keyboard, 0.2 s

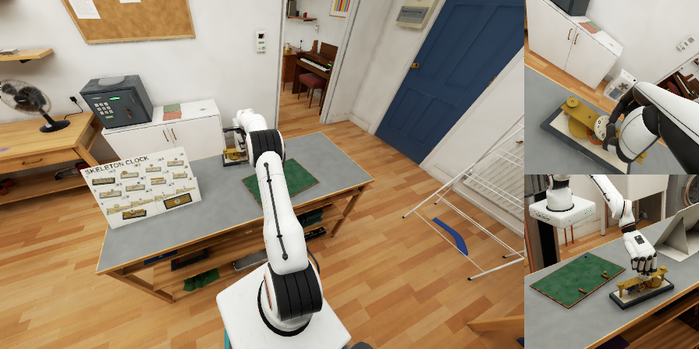R -132 677 913, 1 100 0, -28 0 96, 0, tips 24 52 155, 26 78 157, 9 64 89, -14 60 79, -31 60 72. Camera 783, 0 72 70, 100 0 0

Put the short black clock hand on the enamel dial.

> f5
